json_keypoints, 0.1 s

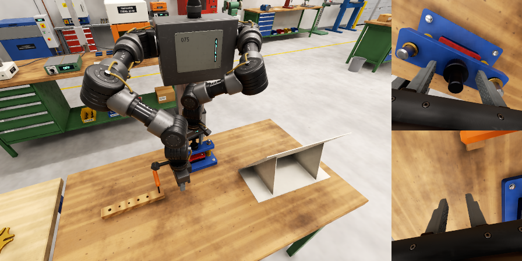R 520 -190 982, 0 0 -100, -99 -11 0, 32. L 314 -80 981, 0 0 -100, 33 -94 0, 70. Base. Camera 946 -233 1624, -74 19 -64, 26 97 -1
{"right": {"points": [520.5, -189.9, 1102.1, 545.9, -187.2, 982.0, 494.5, -193.1, 982.1]}, "left": {"points": [314.3, -80.4, 1100.6, 329.2, -123.1, 980.6, 299.2, -37.8, 980.7]}, "base": [0.0, 0.0, 0.000]}

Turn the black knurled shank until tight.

{"right": {"points": [520.1, -190.1, 1102.4, 545.7, -187.3, 982.3, 494.3, -193.1, 982.4]}, "left": {"points": [312.8, -80.2, 1106.5, 327.9, -123.0, 986.6, 297.9, -37.7, 986.4]}, "base": [0.1, 0.0, 0.000]}
